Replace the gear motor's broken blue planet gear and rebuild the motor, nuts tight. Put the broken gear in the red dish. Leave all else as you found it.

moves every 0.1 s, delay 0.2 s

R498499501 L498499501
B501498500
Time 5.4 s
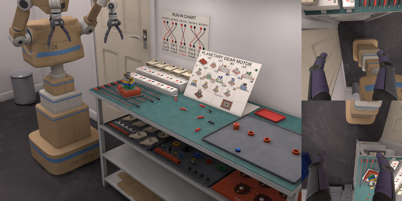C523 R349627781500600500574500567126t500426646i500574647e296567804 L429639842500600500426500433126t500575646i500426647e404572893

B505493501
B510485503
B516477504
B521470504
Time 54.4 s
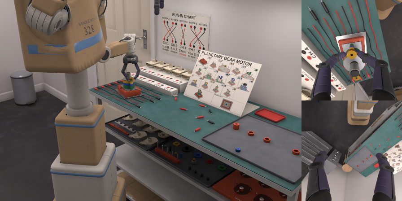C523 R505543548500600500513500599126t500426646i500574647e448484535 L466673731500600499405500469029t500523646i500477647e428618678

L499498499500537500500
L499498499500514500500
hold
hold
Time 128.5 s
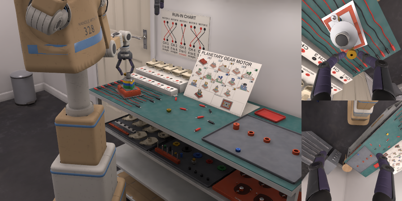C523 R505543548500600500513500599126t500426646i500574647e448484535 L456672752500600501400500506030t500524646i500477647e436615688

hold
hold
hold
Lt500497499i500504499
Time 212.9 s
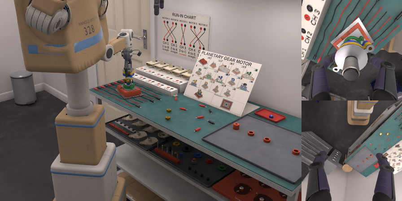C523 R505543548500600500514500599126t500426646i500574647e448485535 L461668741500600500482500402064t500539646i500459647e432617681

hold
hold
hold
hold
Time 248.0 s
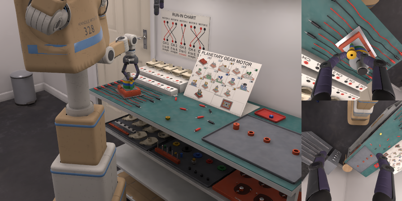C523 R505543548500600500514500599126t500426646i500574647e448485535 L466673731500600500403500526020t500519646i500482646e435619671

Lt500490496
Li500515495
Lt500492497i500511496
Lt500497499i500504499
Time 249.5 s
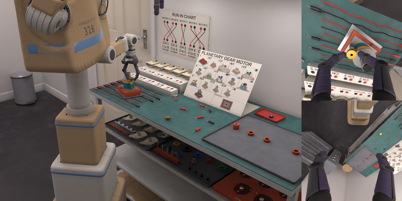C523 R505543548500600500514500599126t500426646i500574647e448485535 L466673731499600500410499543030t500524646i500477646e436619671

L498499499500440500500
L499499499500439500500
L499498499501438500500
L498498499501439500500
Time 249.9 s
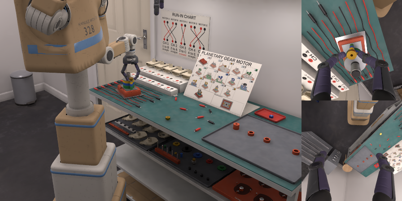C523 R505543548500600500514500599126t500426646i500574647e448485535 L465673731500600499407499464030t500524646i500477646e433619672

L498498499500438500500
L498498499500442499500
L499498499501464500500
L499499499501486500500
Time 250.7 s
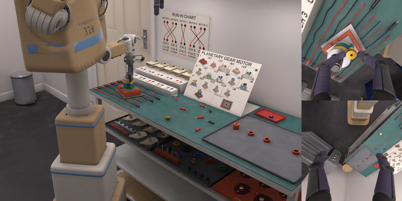C523 R505543548500600500514500599126t500426646i500574647e448485535 L465673730500600500491500400030t500524646i500477646e429619675

L499498500500502499500i500504500
L499498499500504500500t500495498i500508497
L499498499500515500500t500487495i500519493
L499499500500529500500t500481491i500527487
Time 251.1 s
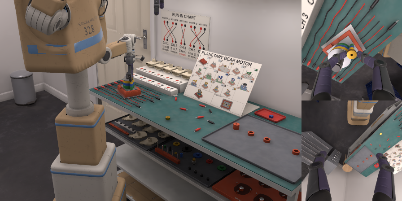C523 R505543548500600500514500599126t500426646i500574647e448485535 L465673731500600500488500401023t500520646i500480646e429619674

L500498500500544500500t500482492i500526488
L500498499500555500500t500481492
L500498499500561500500i500525489
L500498499500561500500t500482493
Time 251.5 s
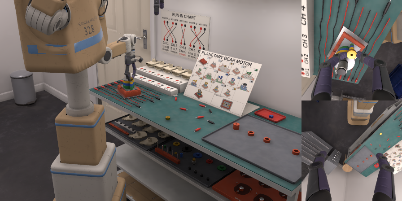C523 R505543548500600500514500599126t500426646i500574647e448485535 L465673731500600500443500418020t500519645i500482645e430619673

L500498499500562500500
L500498499500561500500
L500498499500562500500t500482493i500524490
L499498499500557500500t500483493i500523490
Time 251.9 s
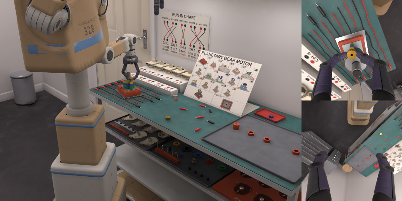C523 R505543548500600500514500599126t500426646i500574647e448485535 L466673731500600500402500481020t500519645i500483645e433619671

L499498499500537500500i500522491
Lt500485494i500521491
L499498500500502500500t500488496i500517494
Lt500492498i500510497
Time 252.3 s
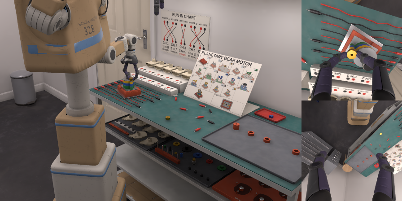C523 R505543548500600500514500599126t500426646i500574647e448485535 L466673731500600500417500555020t500519645i500482646e436619671

Lt500495499i500506499
Lt500498499i500502499
L499499499500497500500t500501499i500500499
L499499499500485500500t500503499i500498499
L499498499500470500500i500498500
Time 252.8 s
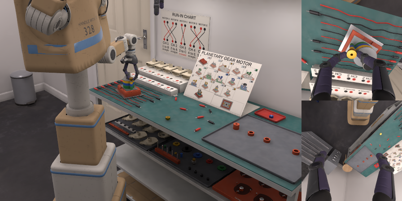C523 R505543548500600500514500599126t500426646i500574647e448485535 L466673731500600500417500555022t500520646i500481646e437619671

L498498499500455500500
L498498499500443500500i500498500
L498498499501440500500t500501501
L499499499501438500500i500498501
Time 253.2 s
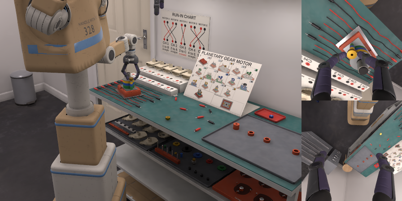C523 R505543548500600500514500599126t500426646i500574647e448485535 L466673731500600499400500508027t500522645i500479646e435619671

L499499499500439499500
L498498499500439499500t500501500
L498498499500438500500
L498499499500442500500
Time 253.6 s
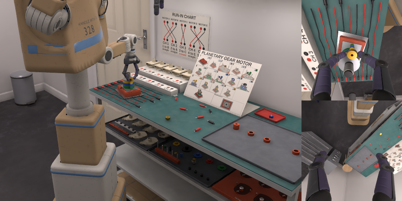C523 R505543548500600500514500599126t500426646i500574647e448485535 L466673731500600499431500428030t500523646i500477647e432619673

L499499499500464500500
L499498499500486500500
hold
hold
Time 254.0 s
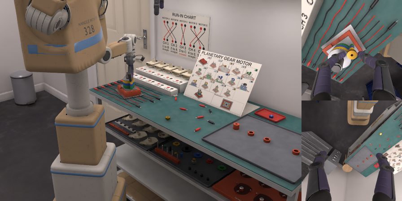C523 R505543548500600500514500599126t500426646i500574647e448485535 L465673731500600499490499401031t500524646i500477647e430619675

L498499499501501500500t500495500i500505500
L498499499501502500500
Lt500498500i500501500
L499498499500504499500t500494498i500511496
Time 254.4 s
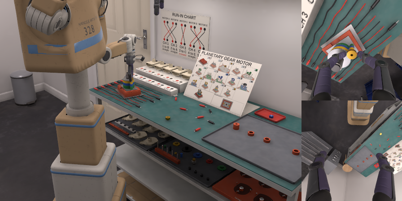C523 R505543548500600500514500599126t500426646i500574647e448485535 L465673731500600500490500400026t500522646i500479647e429619675

L499498499500515499500t500488495i500519492
L499498499500529500500t500493498i500512496
L499498499501544501500
L500498499501556500500t500493498i500512496
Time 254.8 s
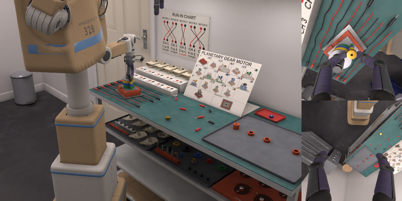C523 R505543548500600500514500599126t500426646i500574647e448485535 L465673731501600500475500403021t500519645i500482646e430619674

L500498499500561500500t500492497i500513495
L500498499500562501500t500491496i500515494
L499498499500562501500t500490496i500517494
L499498499500563500500t500489496i500519493
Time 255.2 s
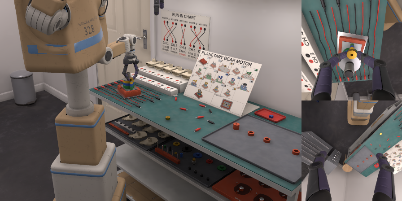C523 R505543548500600500514500599126t500426646i500574647e448485535 L465673731500600501414501449021t500519645i500482646e431619672

L499498499500562500500t500486495i500522491
L499498499500557501500
L499498499500537501500i500521492
L499498499500515500500t500488495i500520492
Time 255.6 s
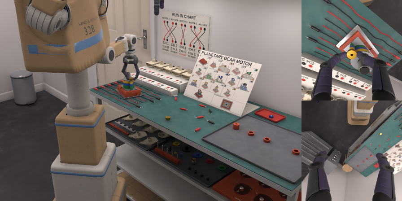C523 R505543548500600500514500599126t500426646i500574647e448485535 L466673731501600500403501526020t500519645i500482646e435619670

Li500519492
Lt500489496i500518493
Lt500492497i500513495
Lt500497499i500505499
L499499499500498500500t500501500i500499500
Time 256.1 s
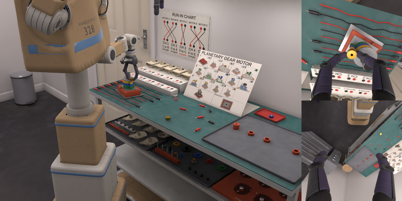C523 R505543548500600500514500599126t500426646i500574647e448484535 L466673731500600500417500556020t500519645i500482646e436619671

L498499499500485500500t500503500i500497500
L498498499500469500500t500503500i500497500
L499498499500454500500
L499498499500445499500i500498500
L498499499500439499500
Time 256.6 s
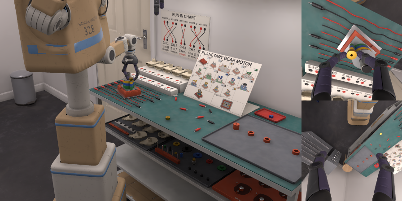C523 R505543548500600500514500599126t500426646i500574647e448485535 L466673731500600500407500536026t500522646i500479646e435619671

L498499499500439499500
L498498499500437500500t500501500i500499500
L498498499500439500500
L498498499500439499500
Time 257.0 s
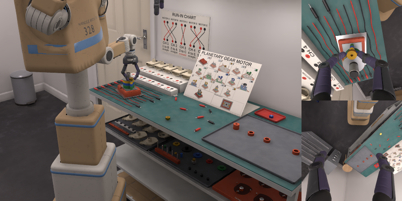C523 R505543548500600500514500599126t500426646i500574647e448485535 L465673731500600500411500454029t500523646i500477647e432619672

L499498499500444499500
L499498499500463500500
L499499499500485500500
hold
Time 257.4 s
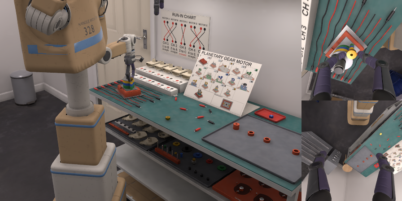C523 R505543548500600500514500599126t500426646i500574647e448485535 L465673731501600500477500403030t500524646i500477647e430619674

L499498499
Lt500496500i500505500
hold
L499498499500501501500t500496500
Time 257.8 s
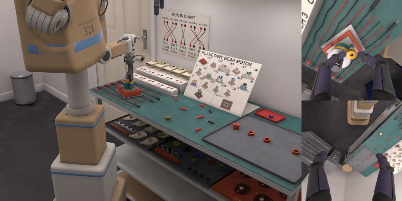C523 R505543548500600500514500599126t500426646i500574647e448485535 L465673731500600500490500400030t500524646i500477647e429619674

L499498499500502501500t500498499i500505498
L499498499500504500500t500490496i500517493
L499498499500515499500t500483493i500528487
L499498499500528500500t500481492i500530485
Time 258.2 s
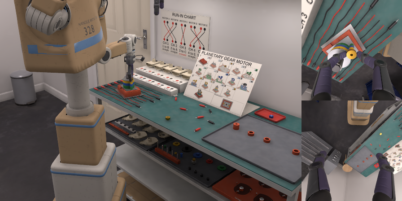C523 R505543548500600500514500599126t500426646i500574647e448485535 L465673731499600500488500401023t500520645i500481646e429619675

L499498499500544500500t500481492i500530485
L499498499500555500500t500480492
L500498499500561500500t500482492i500529486
L500498499500561501500t500483493i500528488
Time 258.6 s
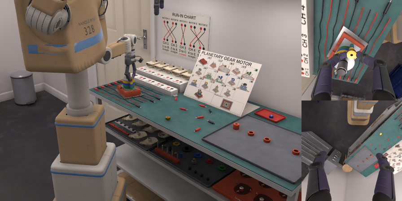C523 R505543548500600500514500599126t500426646i500574647e448485535 L465673731500600500453500412019t500518645i500482646e430619673

L500498499500561501500t500484493i500526488
L500498499500563500500t500484494i500525489
L500498499500562500500t500485494i500524490
L500498499500557500500t500486494i500523490
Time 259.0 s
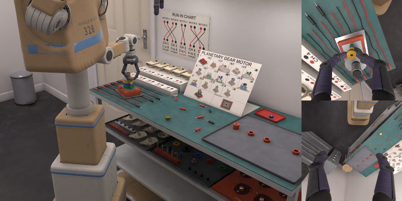C523 R505543548500600500514500599126t500426646i500574647e448485535 L465673731499600500400499492019t500518645i500482646e433619672

L499498499500537500500t500486494i500521491
L499498500500514500500t500487495i500520492
hold
Li500519492
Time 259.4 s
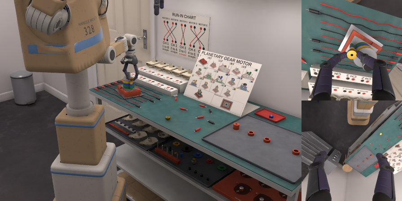C523 R505543548500600500514500599126t500426646i500574647e448485535 L466673731500600501417500555020t500519645i500482646e436619671

L499498499500499500500t500490497i500515495
Lt500497499i500505499
L499498499500497500500t500501500i500499500
L499499499500485500500t500503500i500497500
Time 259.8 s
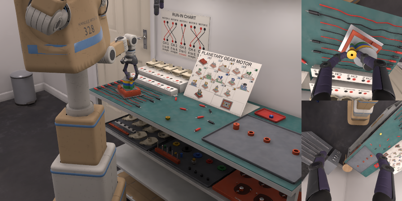C523 R505543548500600500514500599126t500426646i500574647e448485535 L466673731500600500417500555020t500519646i500482646e436619671

L498499499500470500500
L498498499500454499500
L498498499501444499500i500498500
L498499499500439500500t500501500i500498500
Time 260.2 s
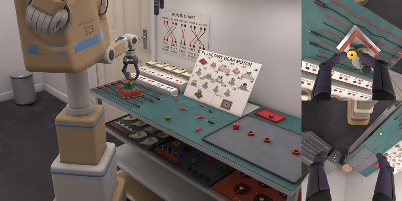C523 R505543548500600500514500599126t500426646i500574647e448485535 L466673731500600500404500529026t500522646i500479646e435619671

L498499499500440499500i500498500
L498498499500439499500t500501500
L499498499500439499500
L499498499500438500500t500501500
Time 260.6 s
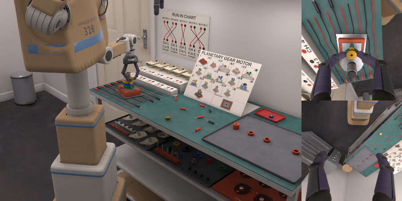C523 R505543548500600500514500599126t500426646i500574647e448485535 L465673731500600500416500445029t500523646i500477647e432619672

L498498499501442500500
L498498499501463500500
hold
hold
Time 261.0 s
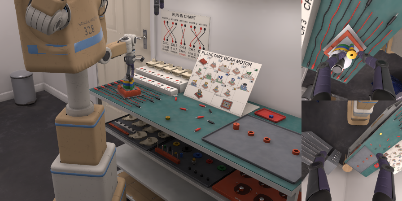C523 R505543548500600500514500599126t500426646i500574647e448485535 L465673731499600501486500401030t500524646i500477647e429619674

hold
L499499499t500496500i500505500
L499499499499501499500
Lt500496500
L499499499500504500500t500497499i500505498
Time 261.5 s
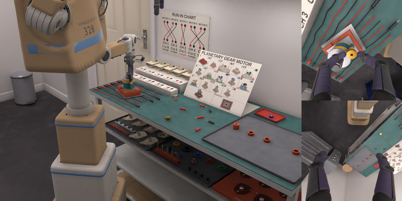C523 R505543548500600500514500599126t500426646i500574647e448485535 L465673731500600501490500401026t500522646i500479647e429619675

L499499499500515500500t500489496i500518493
L499499499500529500500t500482492i500528487
L500498499500544500500t500481492i500529486
L500498499500555500500t500481492
